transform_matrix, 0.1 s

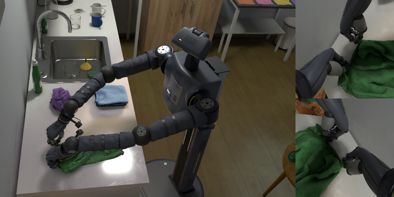R 717 -69 25, -6 -2 -100, 96 27 -6, 0, tips 11 52 119, 23 57 126, 2 58 127, -13 48 121, -27 50 110. L 744 48 25, -4 3 -100, -72 70 5, 0, tips 16 -41 125, 22 -52 126, 4 -46 125, -13 -47 122, -27 -49 109. Base. Camera 917 1126 1434, -37 -65 -66, -91 41 11
right matrix: -0.271 0.961 -0.056 0.717 0.962 0.271 -0.015 -0.069 0.000 -0.058 -0.998 0.025; gripper: 0.000; thumb: 0.011 0.052 0.119; index: 0.023 0.057 0.126; middle: 0.002 0.058 0.127; ring: -0.013 0.048 0.121; little: -0.027 0.050 0.110
left matrix: -0.697 -0.716 -0.040 0.744 -0.717 0.696 0.033 0.048 0.004 0.052 -0.999 0.025; gripper: 0.000; thumb: 0.016 -0.041 0.125; index: 0.022 -0.052 0.126; middle: 0.004 -0.046 0.125; ring: -0.013 -0.047 0.122; little: -0.027 -0.049 0.109
base: 0.000 0.000 0.000

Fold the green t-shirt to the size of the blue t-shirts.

right matrix: -0.272 0.961 -0.054 0.720 0.962 0.271 -0.015 -0.070 0.000 -0.056 -0.998 0.018; gripper: 0.001; thumb: 0.021 0.079 0.101; index: 0.019 0.029 0.113; middle: 0.004 0.043 0.119
left matrix: -0.697 -0.716 -0.037 0.747 -0.717 0.696 0.036 0.048 0.000 0.051 -0.999 0.019; thumb: 0.022 -0.084 0.097; index: 0.018 -0.024 0.111; middle: 0.006 -0.035 0.118; ring: -0.013 -0.047 0.121
